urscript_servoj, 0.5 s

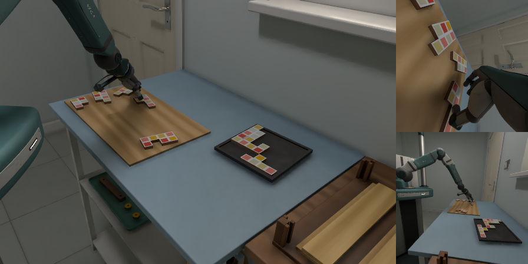R joints -73 48 100 -16 -46, 264 614 31, 51 17 -85, -31 95 1, 34, tips 15 13 110, 16 80 110, 7 43 75. Torso joints 594. Base. Camera 505 -426 518, -3 86 -52, 100 5 2
servoj([-1.2717, 0.8414, 1.7459, -0.2829, -0.8020])
rq_move(165)
set_thumb([0.015, 0.013, 0.110])
set_index([0.016, 0.080, 0.110])
set_middle([0.007, 0.043, 0.075])
set_torso([0.594])
set_base([0.000, 0.000, 0.0000])

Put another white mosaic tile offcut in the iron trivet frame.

servoj([-1.2869, 0.8961, 1.8158, -0.5513, -1.0445])
rq_move(164)
set_middle([0.007, 0.043, 0.074])
set_base([0.000, 0.000, 0.0001])
